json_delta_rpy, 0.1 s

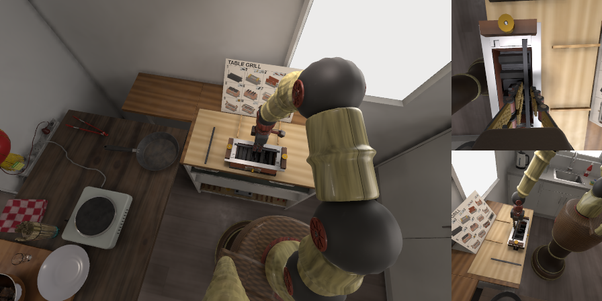R 496 224 122, 0 0 -100, 98 18 0, 18. Base. Camera 35 217 1045, 38 14 -91, 36 -93 0

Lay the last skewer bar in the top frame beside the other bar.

{"arm": {"position": {"x": -0.7, "y": 5.7, "z": 6.4}, "rotation": {"roll": 0.0, "pitch": 0.0, "yaw": -1.5}}}
